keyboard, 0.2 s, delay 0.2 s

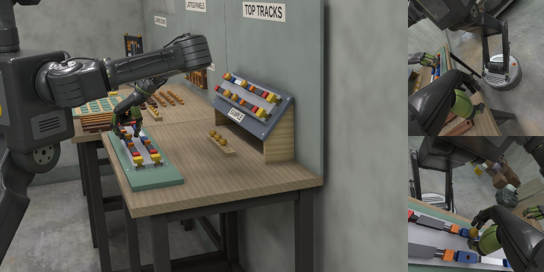R -267 449 1613, 0 100 0, -100 0 -4, 30, tips 15 24 124, 24 69 125, 6 69 125, -9 40 61, -22 39 55. L -556 451 1909, 0 100 0, -20 0 98, 30, tips 15 -24 124, 24 -69 125, 6 -70 125, -10 -40 66, -21 -39 60. Base. Camera 516, -2 28 96, 100 6 0

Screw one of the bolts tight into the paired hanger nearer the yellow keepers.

R> a1 q23 z2 ring 0 0 1 little 1 0 1
